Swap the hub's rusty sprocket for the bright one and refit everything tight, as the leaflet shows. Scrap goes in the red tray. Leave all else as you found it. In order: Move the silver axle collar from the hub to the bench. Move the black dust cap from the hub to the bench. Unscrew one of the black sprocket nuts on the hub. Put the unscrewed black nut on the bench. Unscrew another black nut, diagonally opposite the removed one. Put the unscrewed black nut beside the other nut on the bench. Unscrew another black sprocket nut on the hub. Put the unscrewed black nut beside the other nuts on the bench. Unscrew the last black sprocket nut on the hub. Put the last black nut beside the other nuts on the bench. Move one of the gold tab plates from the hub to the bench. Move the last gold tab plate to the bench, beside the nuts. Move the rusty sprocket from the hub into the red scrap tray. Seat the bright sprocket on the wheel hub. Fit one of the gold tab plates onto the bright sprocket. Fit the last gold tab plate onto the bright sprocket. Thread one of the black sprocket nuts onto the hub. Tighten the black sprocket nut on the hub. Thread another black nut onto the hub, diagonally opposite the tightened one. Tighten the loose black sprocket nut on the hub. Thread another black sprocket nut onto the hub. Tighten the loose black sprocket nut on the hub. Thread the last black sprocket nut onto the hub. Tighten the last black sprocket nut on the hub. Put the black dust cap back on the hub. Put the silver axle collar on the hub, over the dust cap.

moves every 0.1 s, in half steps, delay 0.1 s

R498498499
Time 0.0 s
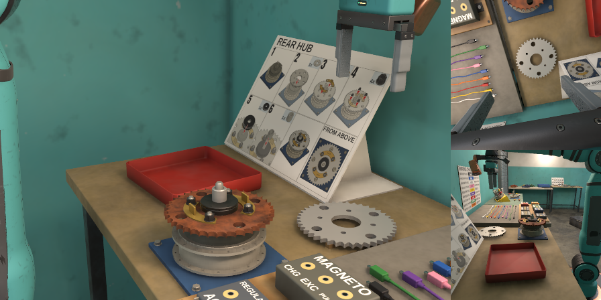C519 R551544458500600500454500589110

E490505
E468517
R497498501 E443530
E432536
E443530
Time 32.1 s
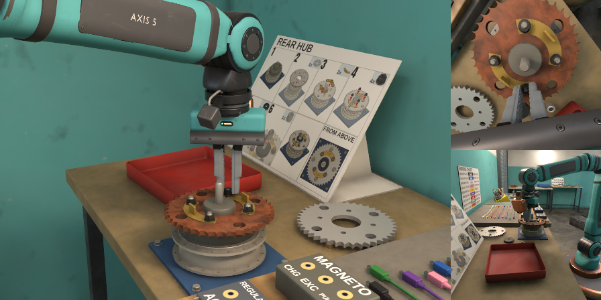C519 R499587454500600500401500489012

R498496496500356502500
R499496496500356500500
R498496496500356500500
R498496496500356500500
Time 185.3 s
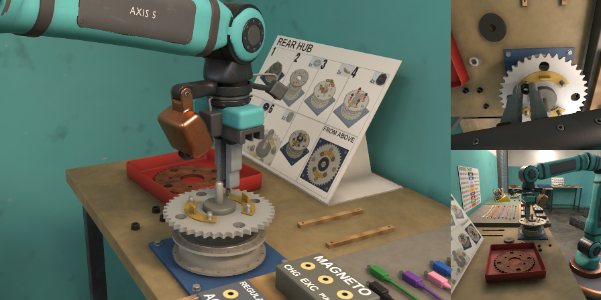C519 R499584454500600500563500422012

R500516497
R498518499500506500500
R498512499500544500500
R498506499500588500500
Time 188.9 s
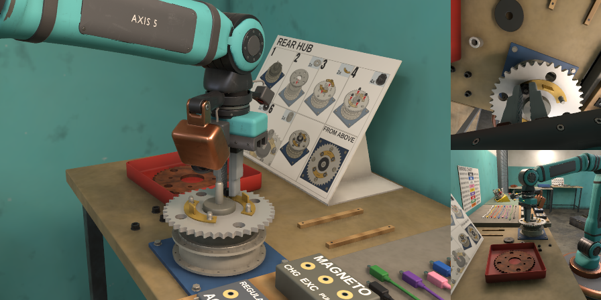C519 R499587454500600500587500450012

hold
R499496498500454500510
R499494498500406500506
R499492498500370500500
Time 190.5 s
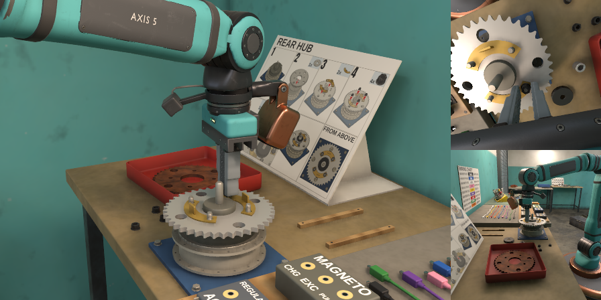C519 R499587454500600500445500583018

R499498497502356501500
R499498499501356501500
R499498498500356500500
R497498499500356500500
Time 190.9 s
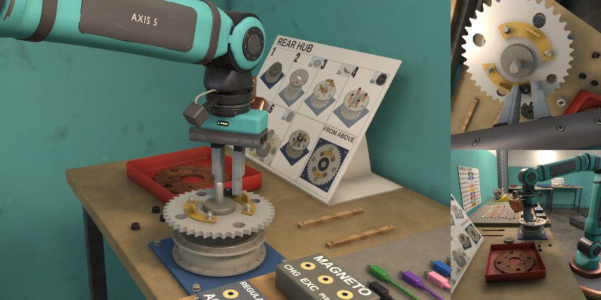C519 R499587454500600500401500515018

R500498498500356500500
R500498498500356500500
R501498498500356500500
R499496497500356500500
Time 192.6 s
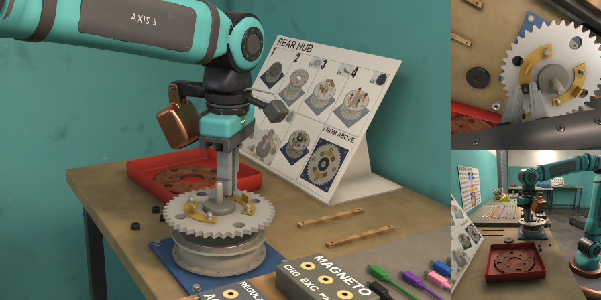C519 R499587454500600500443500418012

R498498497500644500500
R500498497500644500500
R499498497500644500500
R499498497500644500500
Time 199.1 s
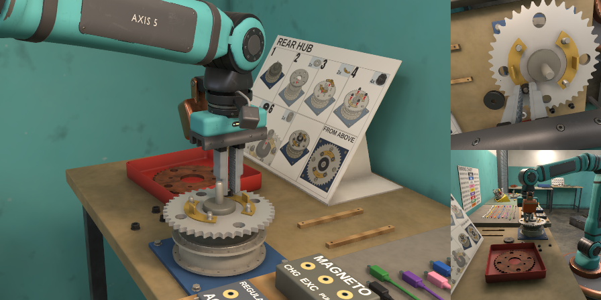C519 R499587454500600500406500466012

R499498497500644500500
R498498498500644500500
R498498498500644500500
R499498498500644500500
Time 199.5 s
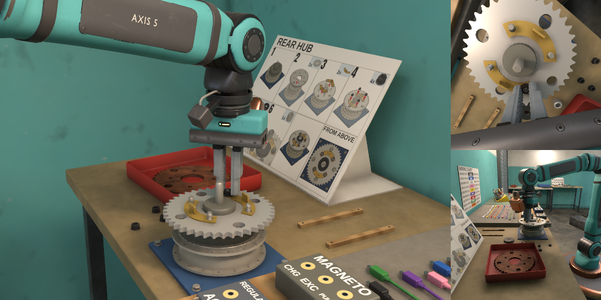C519 R499587454500600500411499546012

R499498498500644500500
R499498498499644498500
R500498497498644499500
R499498497498644499500
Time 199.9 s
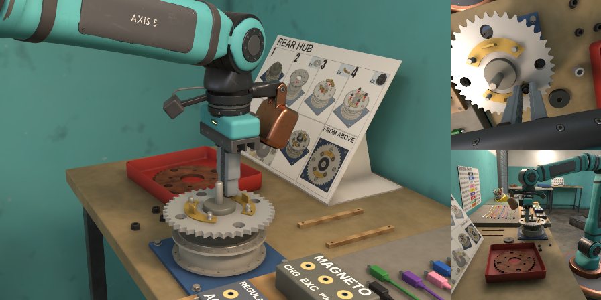C519 R499587454500600500475500597012

R499498498500644500500
R498498498500644500500
R500498498500646500500
R499498496500646500500
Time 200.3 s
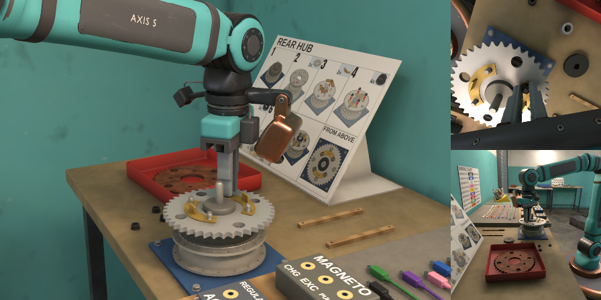C519 R499587454500600500554500584012

R498498497500644500500
R500498497500644500500
R499498497499644502500
R499498497499644502500
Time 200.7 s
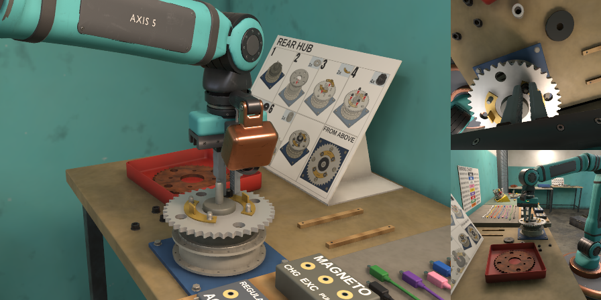C519 R499587454501600500599499516012

R498498498500642500500
R498498498500606500500
R499498496500562500500
hold
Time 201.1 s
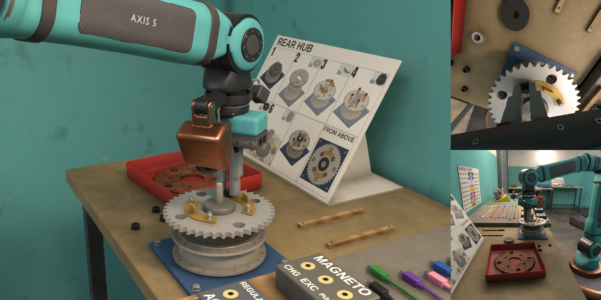C519 R499587454500600500588499453012

hold
hold
hold
R498496497500452500510
R498494497500406500506
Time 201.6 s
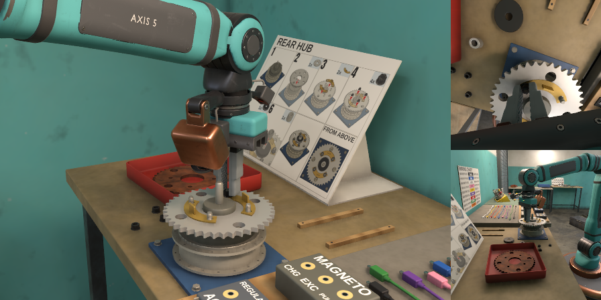C519 R499587454500600500587500450012

R499494498500368500500
R499496498500358500500
R500498500500356500500
R498498498500354500500
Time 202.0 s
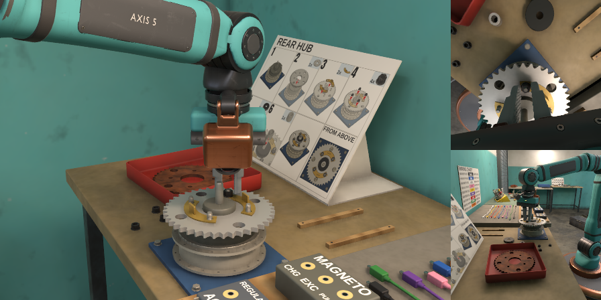C519 R499587454500600500598500519018

R498498499500354500500
R498498499500354500500
R498498499500354500500
R499498498500354500500
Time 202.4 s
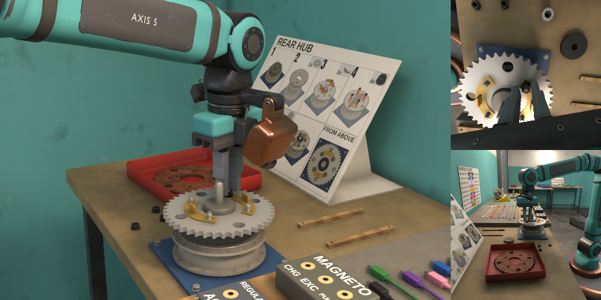C519 R499587454500600500551500586018

R498498496502356499500
R499498496502356500500
R500498496502356500500
R500498498500354500500
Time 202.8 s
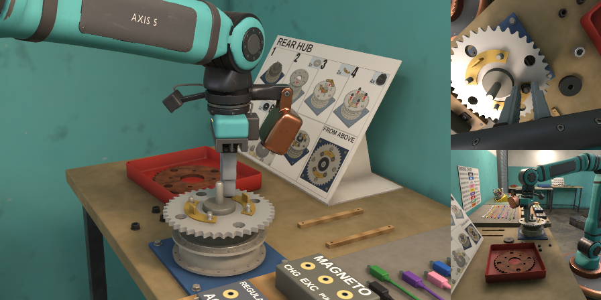C519 R498587454500600500481500598018

R498498499500354500500
R498496499500354500500
R499496499500354500500
R499498498500354500500
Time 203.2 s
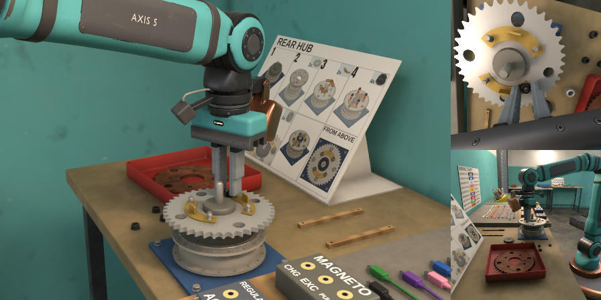C519 R498587454500600500409500542018

R499500498500356500500
R500502498500364502500
R500502498500402502500
R499500498500446500500
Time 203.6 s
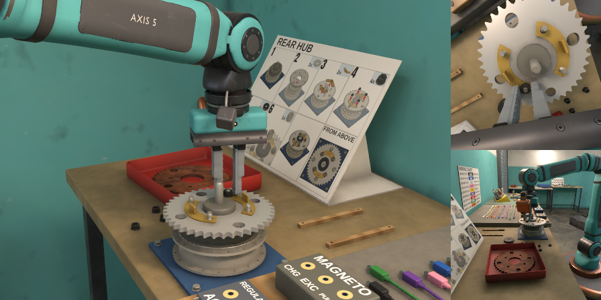C519 R499587454500600500407500463018

hold
hold
hold
hold
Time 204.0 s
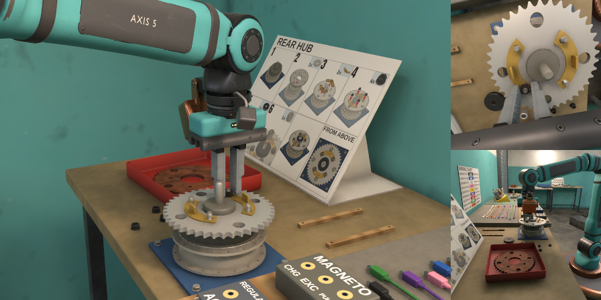C519 R498587454500600500414500450018

R499498497502540501482
R499498497502578501500
R499498497500610500500
R499498497500620500500
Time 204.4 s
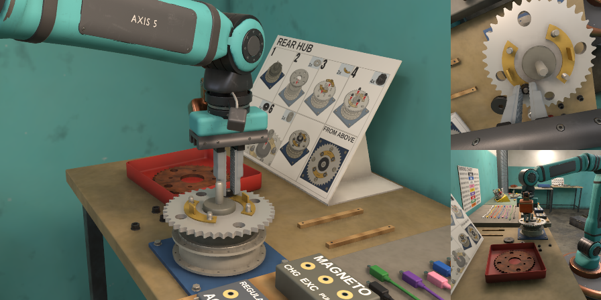C519 R499587454500600500402500481012

R498498498500622500500
R498498498500622500500
R500498498500622500500
R499498498500622500500
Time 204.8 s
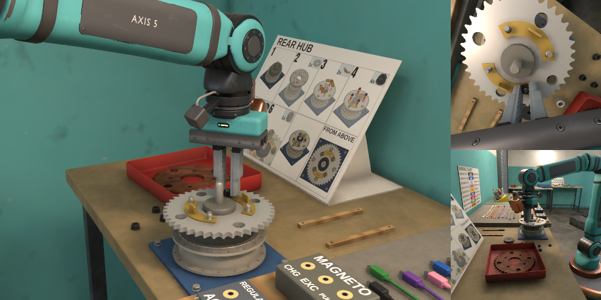C519 R499587454500600500413500549012

R499498498500622500500
R499498498500622500500
R500498497500622500500
R499498497498618499500
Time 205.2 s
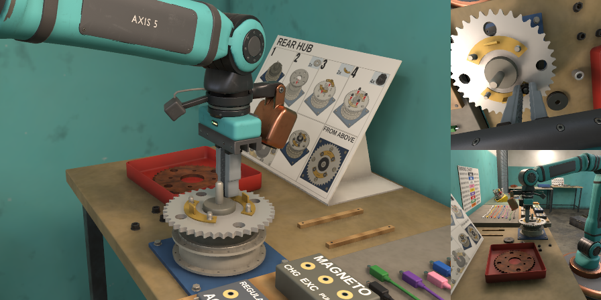C519 R499588454500600500465499594012

R501498498498600499500
R500498498498578498500
R500498498500560500500
R500498498500554500500
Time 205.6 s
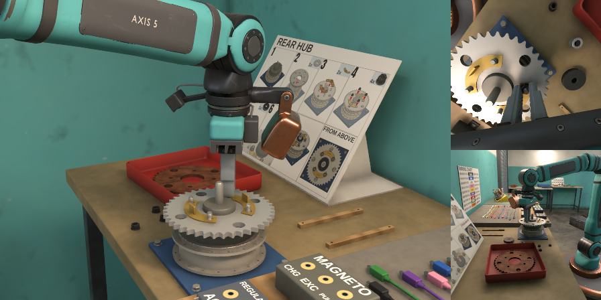C519 R499588454500600500512500599012

R500498498500552500500
R500496498500552498500
R499496498499550498500
R499496498500550500500
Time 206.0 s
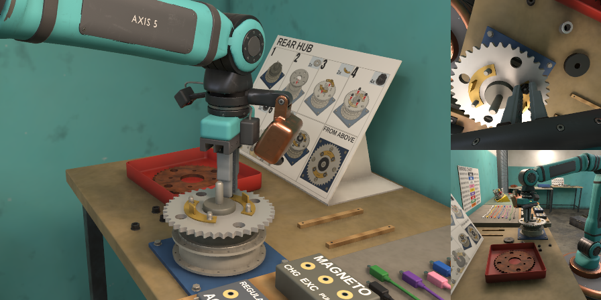C519 R499588454500600500541500591012

R499496498500550500500
R501496497500550500500
R501496497500542500500
R499498498500494500500
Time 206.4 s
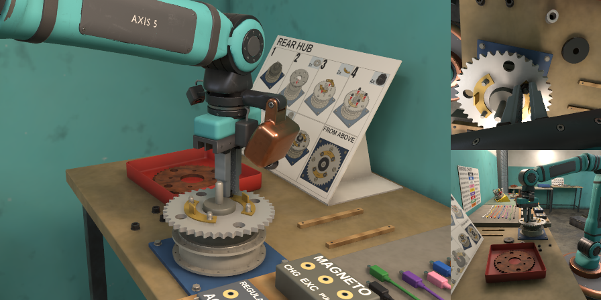C519 R499588454500600500567500574012

hold
hold
hold
hold
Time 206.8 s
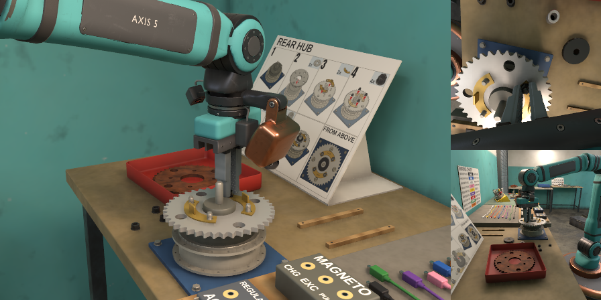C519 R499588454500600500561500579012

R499498498500526500500
R499498498500550500510
R499498498500550500507
hold
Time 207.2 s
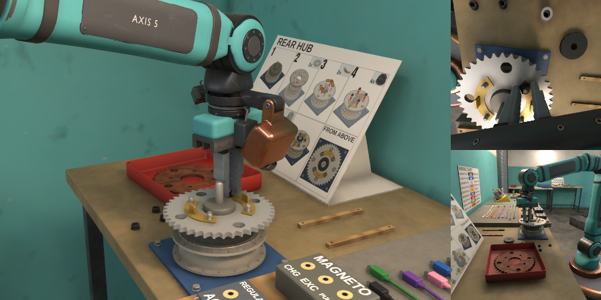C519 R499588454500600500575500566019

R496496496500512500500
R498494496500502500500
R497480497500496500500
R490464500500486500500
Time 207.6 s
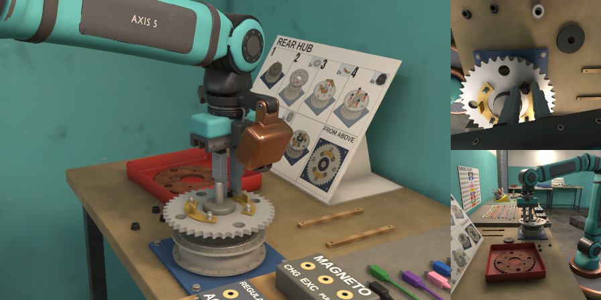C519 R499588454500600500578500563019

R456454513500460500500
R416460528500430500500
R377472544500408500500
R356488550500396500500
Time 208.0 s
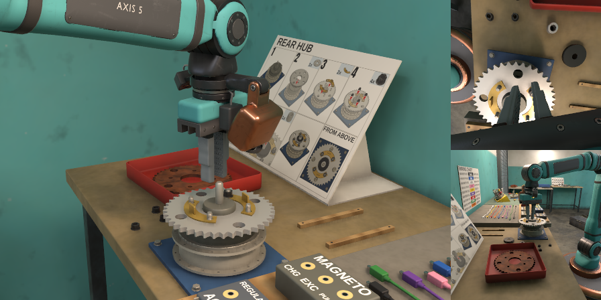C519 R488581458501600500554500584019

R348514552501386502500
R354540550501378502500
R384576539501376502500
R420604526500384502503
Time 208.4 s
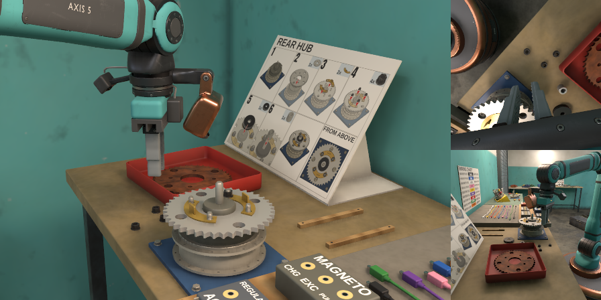C519 R464586467501600500490500599019

R456604514500416502500
R480582505501450502500
R492546499
R497520496
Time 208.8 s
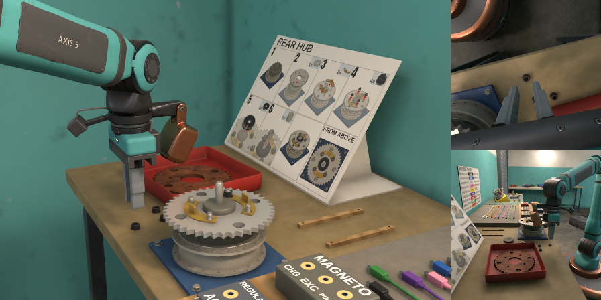C519 R459601469500600500453500588022

hold
hold
hold
R499514497
R498530499
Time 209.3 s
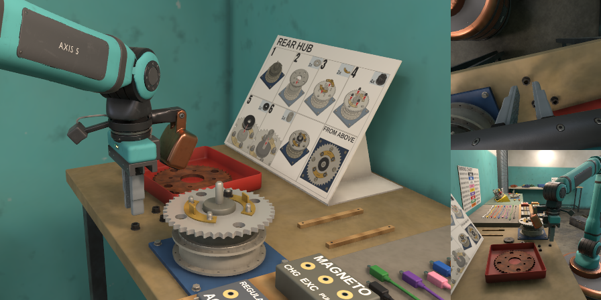C519 R459602469500600500453500588022

R498544499500502500500
R500544500
R499530497
hold
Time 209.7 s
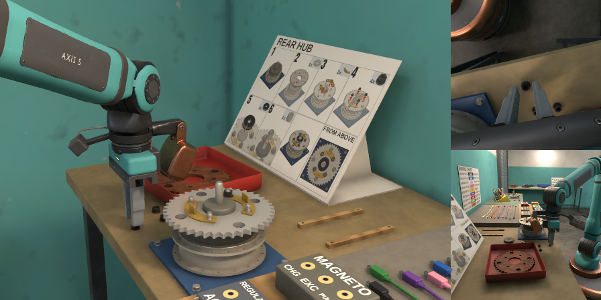C519 R459608469499600500454500589022

R499502497
hold
R499498497500500500478
hold
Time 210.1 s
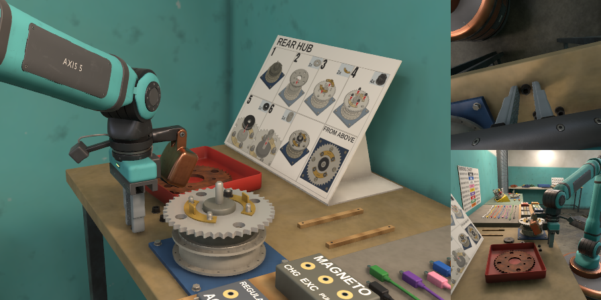C519 R459610469500600500454500589022

R499496497
hold
hold
hold
R499480497
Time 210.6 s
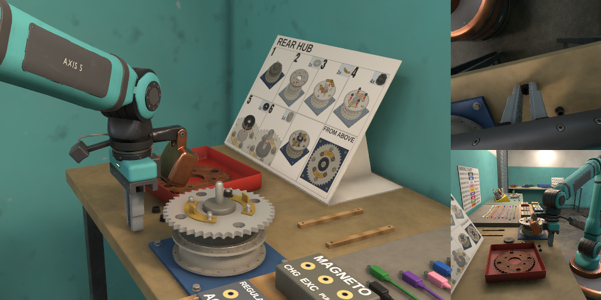C519 R459610469500600500454500589012

R499458497501496498500
R499426497501482498500
R501404498500460500500
R504398493500426500500
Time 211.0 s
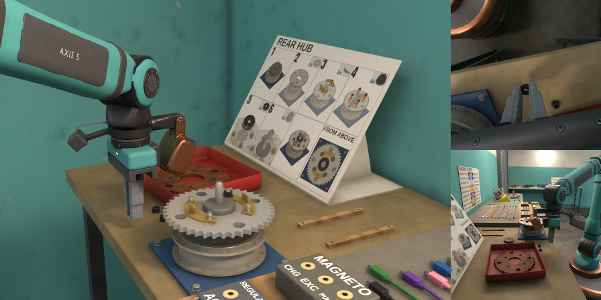C519 R459600469500600500446500584012

R510406488500396500500
R518422478500376500500
R523436471500370500500
R530448465498370501500
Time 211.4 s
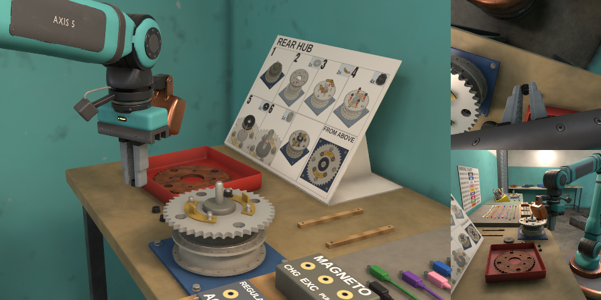C519 R461586466500600500406500535012

R535460457500372500500
R542470450500374500500
R549480443500374500500
R555488437500376500500
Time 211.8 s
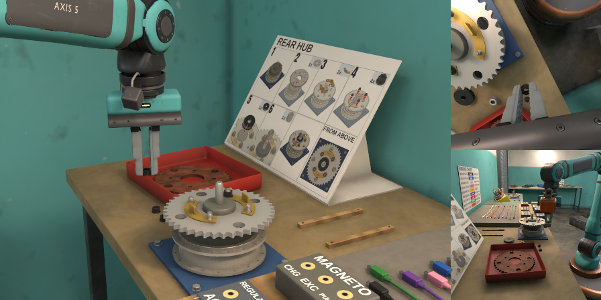C519 R468581459500600501407500464012

R558492435498376499500
R558496432498378499500
R558496432499378499500
R558498432499380498500
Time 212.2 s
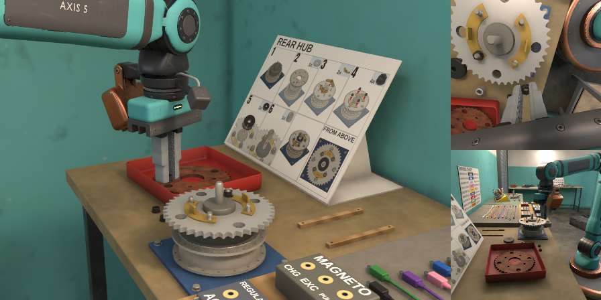C519 R476580449500600500445500416012

R559498432500380500500
R559498435499380498500
R557500435500382498500
R546510447498394498500
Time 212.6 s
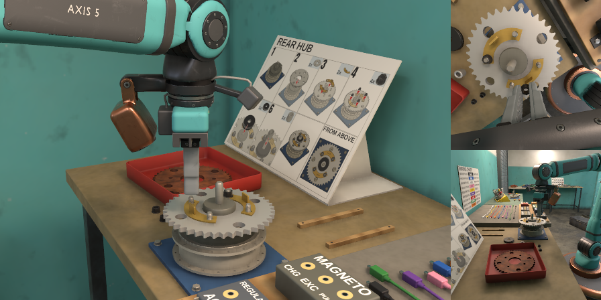C519 R488580437500600501520501402012

R532520464498412500500
R516522480498444499500
hold
hold
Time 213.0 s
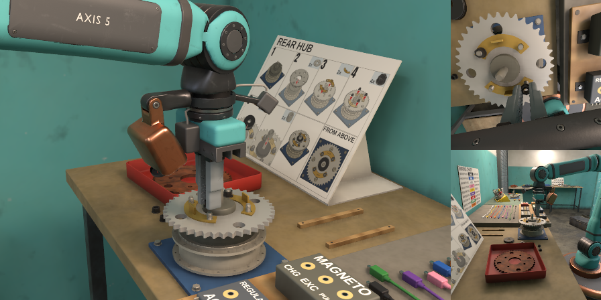C519 R492584433500600500556500417012

hold
R498498499500498500500
hold
hold
hold
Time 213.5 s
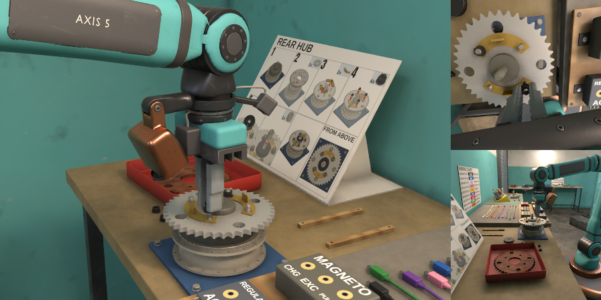C519 R492584432500600500557500418012

R500504500
R499510502
R499516502
R498518499501508498500
R498512499501546498500
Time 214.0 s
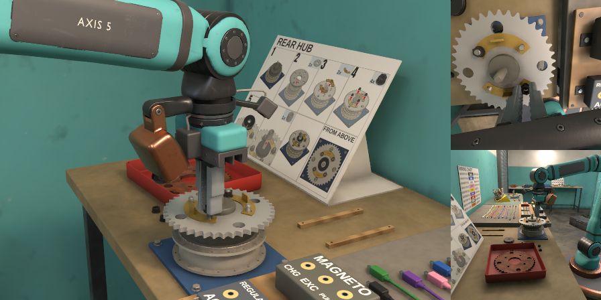C519 R492586433500600499557500418012

R498506499501588498500
R498500499500622500500
R498498499500634500500
R498498500500638500500
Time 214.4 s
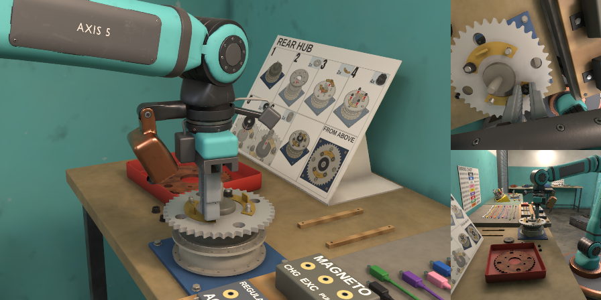C519 R492587433500600500512500401012

R498498500500640500500
R500498498502640500500
R499498498502640499500
R499498498502640499500
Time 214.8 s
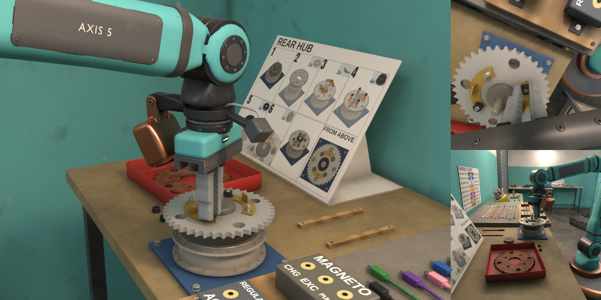C519 R492587433500600499445499417012

R499498499500640500500
R498498499501640498500
R498498499501638498500
R500498500500638498500
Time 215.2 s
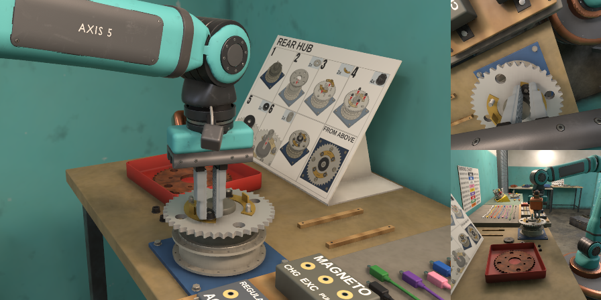C519 R492587433499600500400499492012

R500498500500638498500
R500498500500640498500
R500498500500640500500
R500498500500640500500
